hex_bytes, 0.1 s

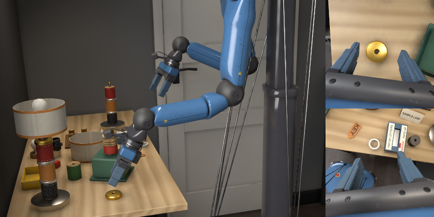R -41 415 1824, -49 87 -8, -49 -19 85, 68. L -187 587 1314, -50 87 -1, -2 0 100, 78. Base. Camera 659, -1 26 96, 100 4 0

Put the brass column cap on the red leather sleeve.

80080080080080080045F7EB7FA8368008008002C7800800800
